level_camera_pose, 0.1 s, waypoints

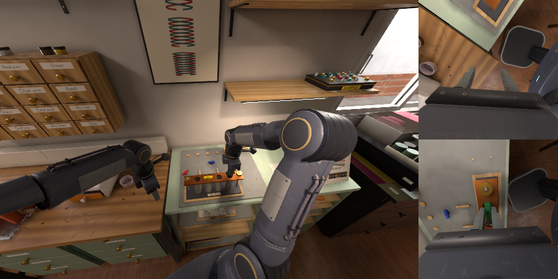R 106 571 445, 0 100 0, 12 0 -99, 14. L -228 534 316, 0 100 0, 60 0 -80, 60. Base. Camera 738, 0 63 77, 100 0 0
R526643361500600500512500401014 L443634329500600500560500420060 B500500500

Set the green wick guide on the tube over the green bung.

R527648361500600500512500401009
